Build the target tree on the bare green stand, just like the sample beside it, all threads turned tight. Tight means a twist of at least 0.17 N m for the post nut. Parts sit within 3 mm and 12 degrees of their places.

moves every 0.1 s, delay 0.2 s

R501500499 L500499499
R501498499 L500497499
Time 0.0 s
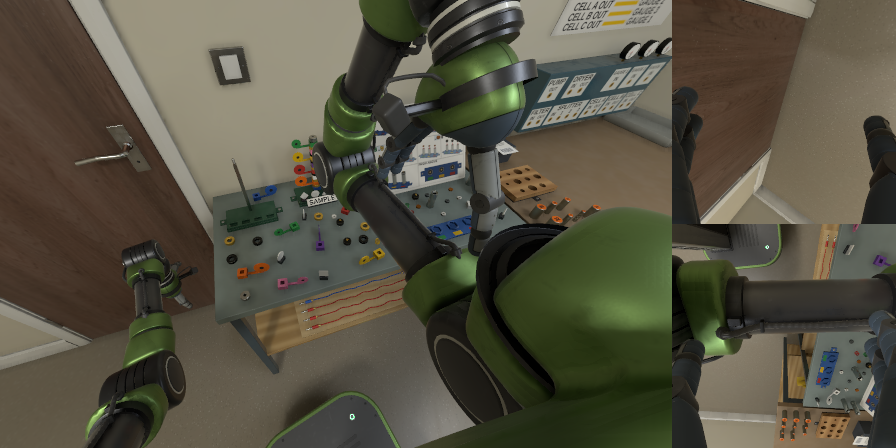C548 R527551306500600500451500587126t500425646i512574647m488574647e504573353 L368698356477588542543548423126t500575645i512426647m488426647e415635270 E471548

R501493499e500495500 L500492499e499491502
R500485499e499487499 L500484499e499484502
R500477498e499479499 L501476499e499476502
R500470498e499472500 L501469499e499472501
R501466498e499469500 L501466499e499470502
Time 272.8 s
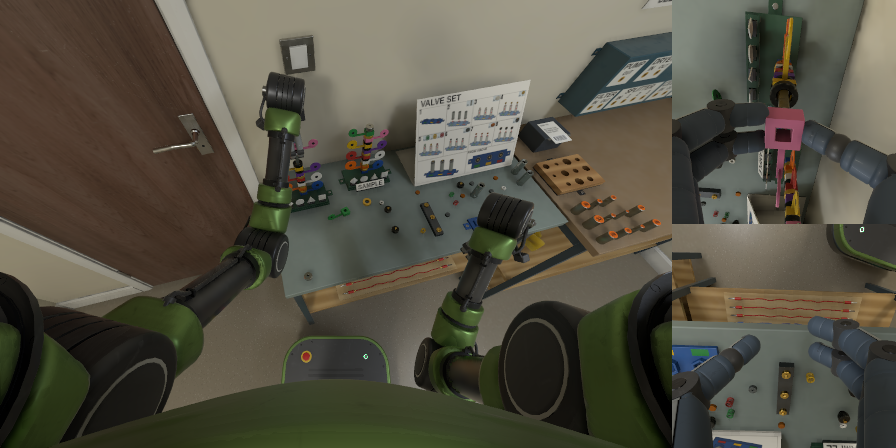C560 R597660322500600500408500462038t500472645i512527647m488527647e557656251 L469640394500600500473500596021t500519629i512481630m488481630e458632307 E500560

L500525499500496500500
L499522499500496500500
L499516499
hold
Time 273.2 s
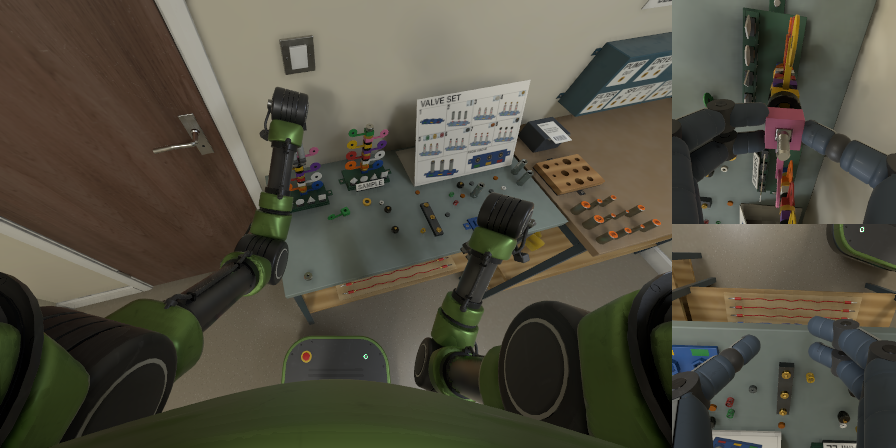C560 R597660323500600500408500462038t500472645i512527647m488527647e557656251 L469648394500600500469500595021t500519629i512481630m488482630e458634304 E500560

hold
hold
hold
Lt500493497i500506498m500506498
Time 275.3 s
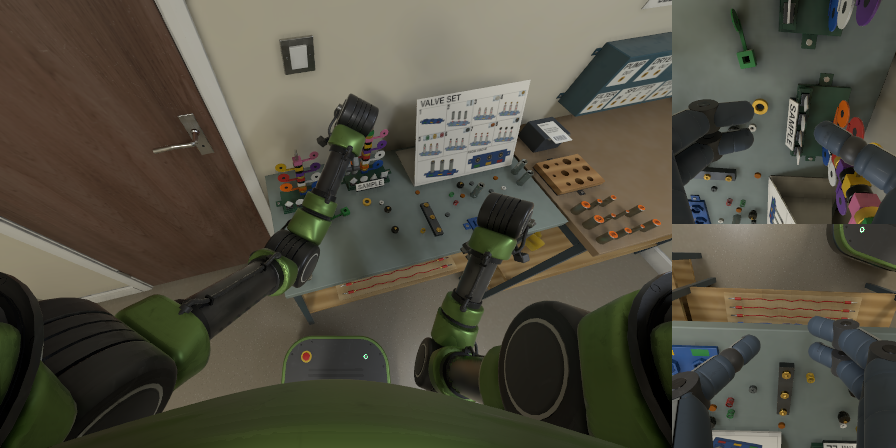C560 R597660323500600500408500462038t500472645i512527647m488527647e557656251 L509650389500600500473500596043t500531630i512471631m488471631e475630303 E500560

L526524492500475499500
L522524493500475500500
L519524494501475500500
L517525494501475500500
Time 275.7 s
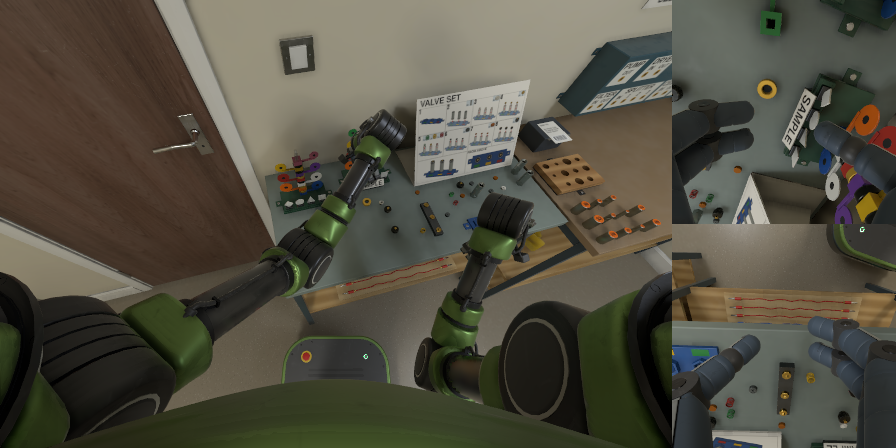C560 R597660323500600500408500462038t500472645i512527647m488527647e557656251 L520659386500600500447500585043t500531630i512471631m488471631e482627302 E500560

L514527495500475500500
L511529496500477499500
L507528497500483500500
L504525497500489500500
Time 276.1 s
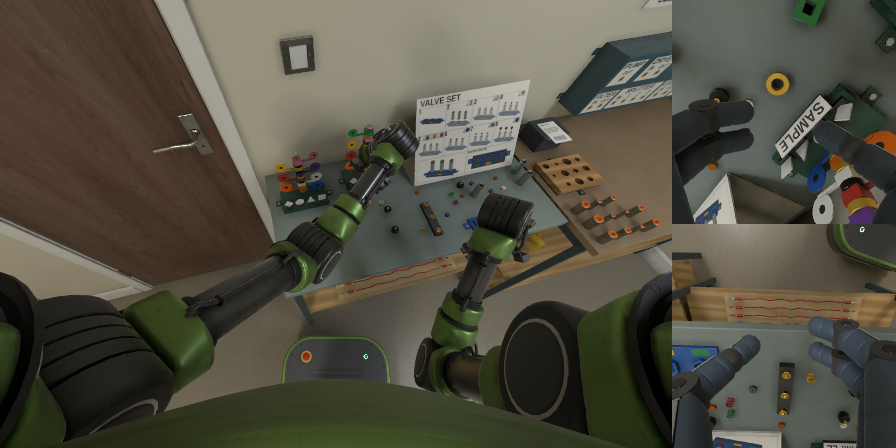C560 R597660323500600500408500462038t500472645i512527647m488527647e557656251 L526667385500600500426500567043t500531630i512471631m488471631e487623303 E500560

L502516498
hold
hold
hold
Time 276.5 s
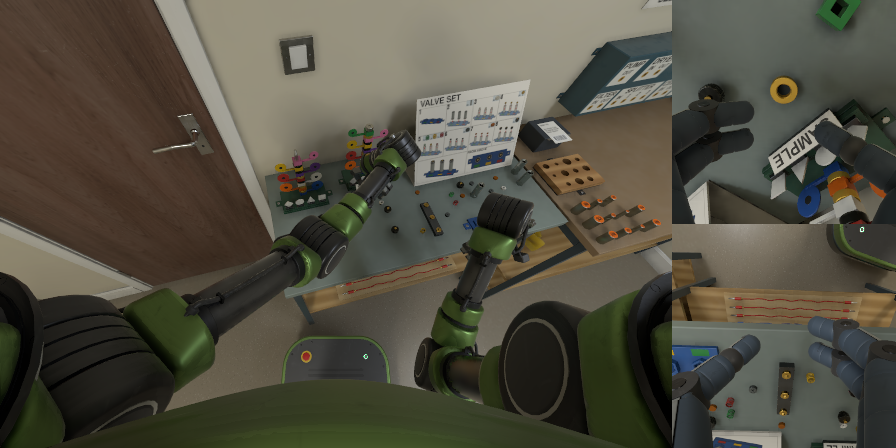C560 R597660323500600500408500462038t500472645i512527647m488527647e557656251 L528675384500600500418500557043t500531630i512471631m488471631e490619305 E500560

hold
L499504499
L498510498
L498520498
L497529497
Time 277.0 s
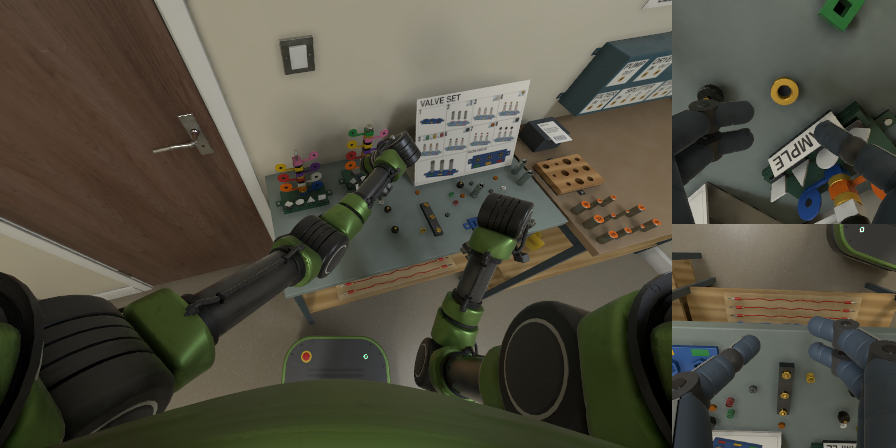C560 R597660323500600500408500462038t500472645i512527647m488527647e557656251 L528676384500600500418500557043t500531630i512471631m488471631e490619305 E500560

L498535498
L498537498
L499530499
L499522499
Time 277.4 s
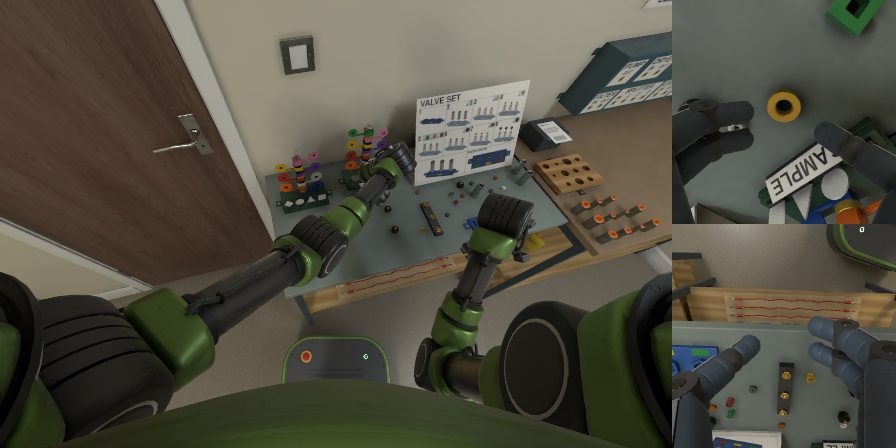C560 R597660323500600500408500462038t500472645i512527647m488527647e557656251 L527686384500600500418500557043t500531630i512471631m488471631e490619305 E500560

L499512499
hold
hold
hold
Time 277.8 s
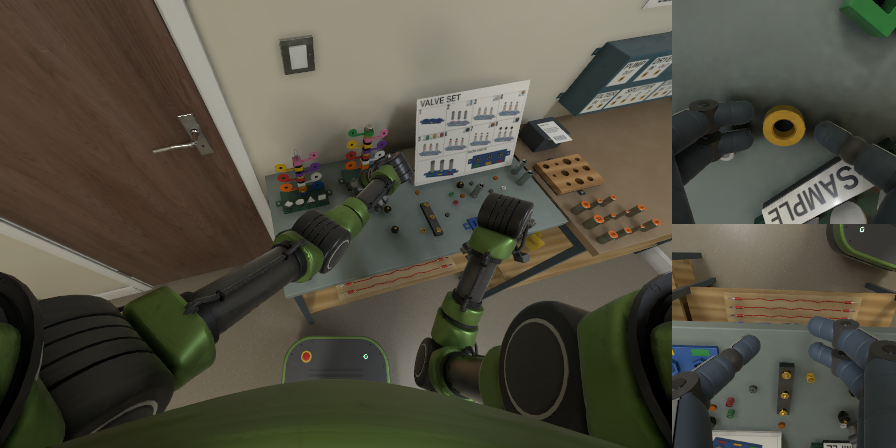C560 R597660323500600500408500462038t500472645i512527647m488527647e557656251 L527693384500600500418500557043t500531630i512471631m488471631e491616307 E500560

hold
Lt500495500i500505500m500505500
hold
Lt500495500i500505500m500505500
Lt500495500i500505500m500505500
Lt500495500i500505500m500505500
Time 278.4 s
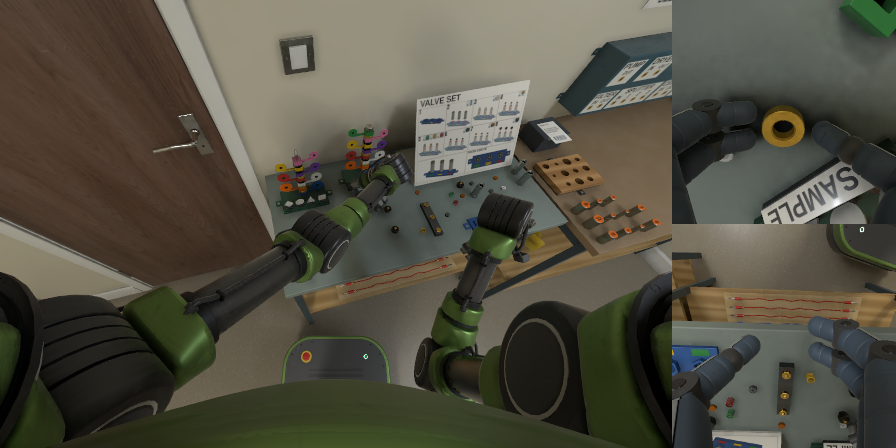C560 R597660323500600500408500462038t500472645i512527647m488527647e557656251 L527693384500600500418500557037t500528629i512474631m488474631e491616307 E500560

Lt500495500i500505500m500505500
Lt500495500i500505500m500505500
Lt500496501i500505500m500505500
Lt500499499i500501499m500501499
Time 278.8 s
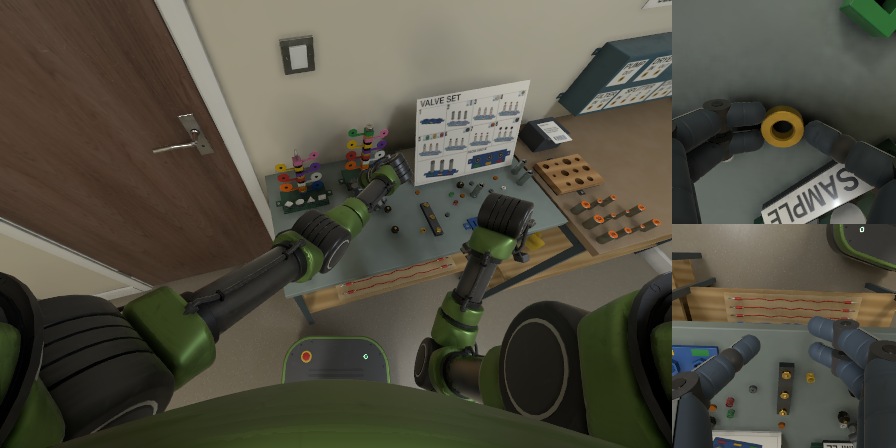C560 R597660323500600500408500462038t500472645i512527647m488527647e557656251 L527693384500600500418500557025t500522629i512480631m488479631e491616307 E500560

Lt500496498i500503498m500503498
Lt500493496i500505497m500505497
Lt500492496m500506497
L499495499t500492496i500506497m500507497
L499487499
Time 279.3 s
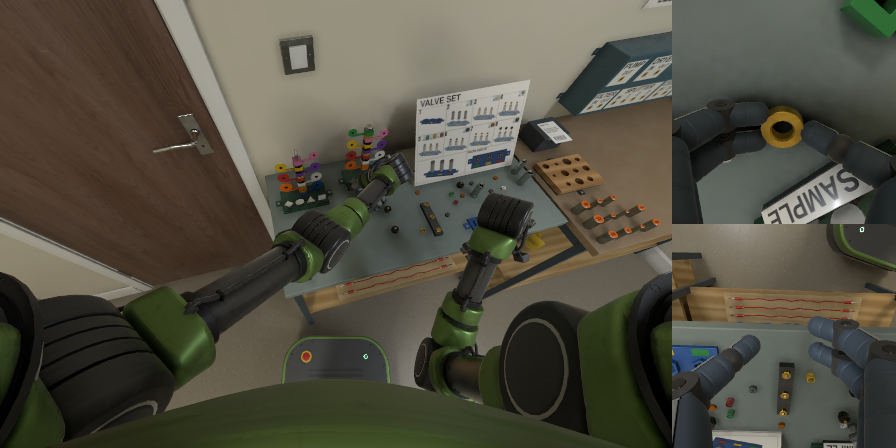C560 R597660323500600500408500462038t500472645i512527647m488527647e557656251 L527693384500600500418500557022t500520629i512481630m488480631e491616307 E500560

L498473499t500493497
L497457499
L493443499
L489434499500501500500
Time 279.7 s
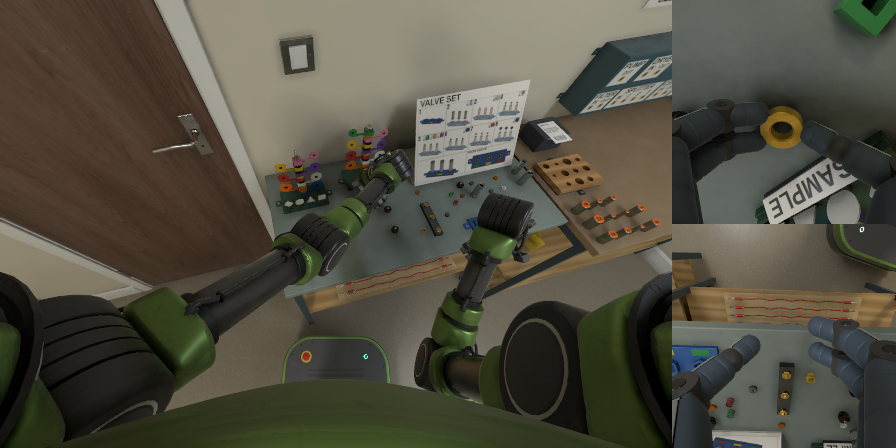C560 R597660322500600500408500462038t500472645i512527647m488527647e557656251 L527689384500600500418500557022t500520628i512481630m488480631e490618306 E500560

L483431499500503500500
L475432500500507500500
L465438501500511500500
L454446502500514500500
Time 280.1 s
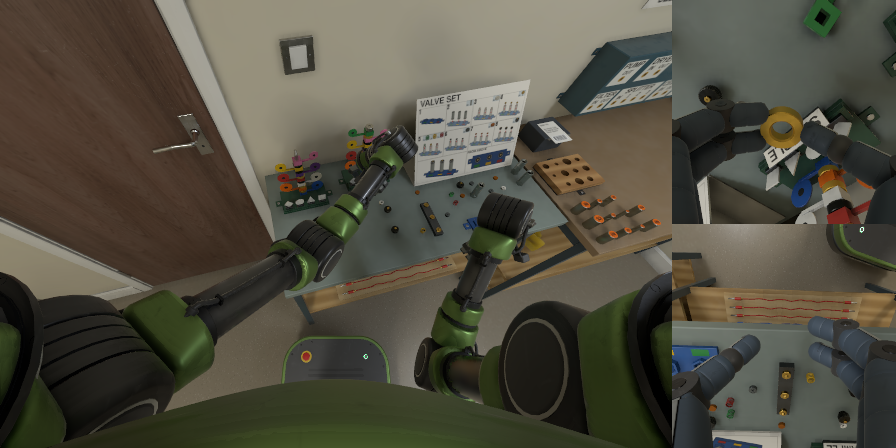C560 R597660323500600500408500462038t500472645i512527647m488527647e557656251 L524668384500600501419500559022t500520628i512481630m488480631e488622304 E500560

L445454503500517500500
L438460505500519500500
L435464507500520501500
L434466510500521501500
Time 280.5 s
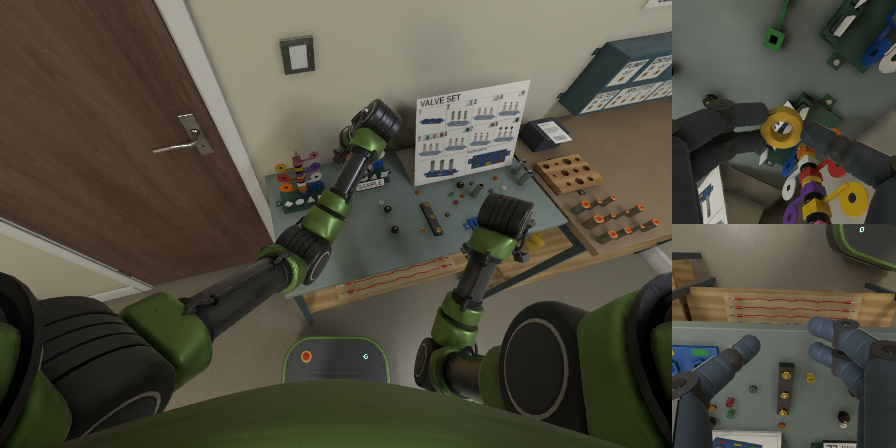C560 R597660323500600500408500462038t500472645i512527647m488527647e557656251 L509651385501600501429500571022t500520628i512481630m488480631e481626304 E500560

L435467512500521501500
L435468514500521500500
L438472515500521500500
L443478514500522500500
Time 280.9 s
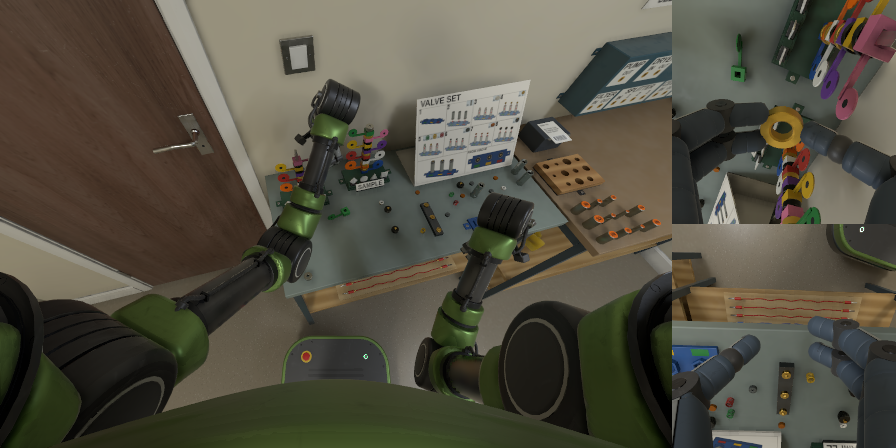C560 R597660323500600500408500462038t500472645i512527647m488527647e557656251 L489640389501600500448500585022t500520628i512481630m488480631e471630305 E500560

L455487511501519501500
L469497507501515501500
L483503504
L492504501
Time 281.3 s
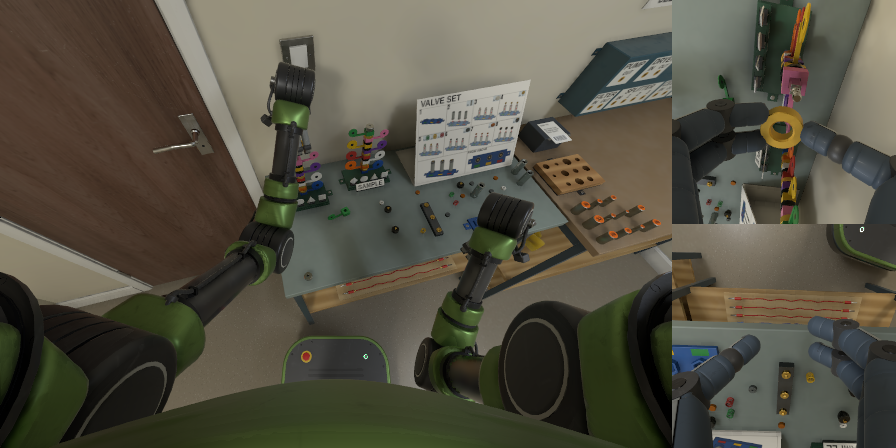C560 R597660322500600500408500462038t500472645i512527647m488527647e557656251 L471633393500600500470500595022t500520628i512481630m488480631e460630309 E500560

hold
hold
hold
hold
